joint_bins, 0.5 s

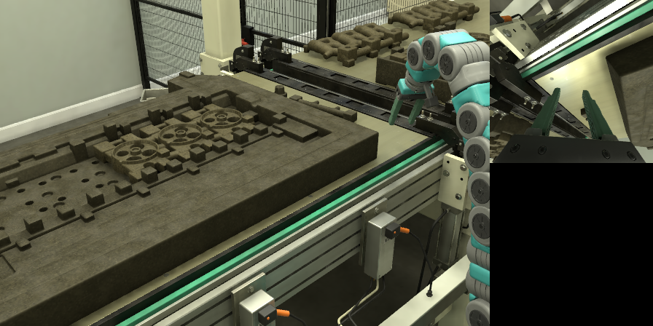R joints 18 5 3 7 -8 37 9, 507 -224 267, 37 -19 -91, 55 84 5, 44. Torso joints 212. Camera -281 972 917, 68 -55 -49, -65 -76 -5

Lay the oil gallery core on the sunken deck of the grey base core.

122 145 130 111 135 124 80 140 128
